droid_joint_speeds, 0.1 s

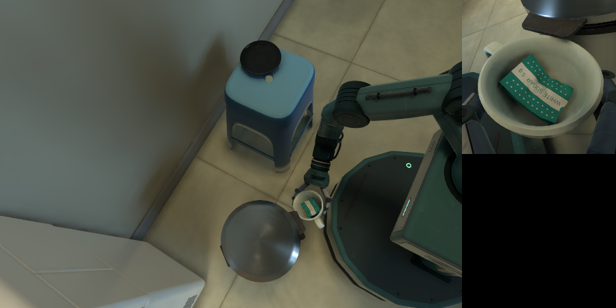R joints 43 -52 121 61 86 64 -70, 321 134 345, -22 87 -44, 94 6 -34, 80, tips 0 -46 123, 10 50 124, -10 47 124. Torso joints 407. Camera 349 351 1357, 27 -23 -93, -86 -50 -12

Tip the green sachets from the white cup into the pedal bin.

[0.06, -0.17, -0.17, 0.34, 0.37, 0.39, -0.37, 0.38, 0.000, 0.000, 0.000, 0.000, 0.000, 0.000, 0.000, 0.000, 0.000, 0.000]
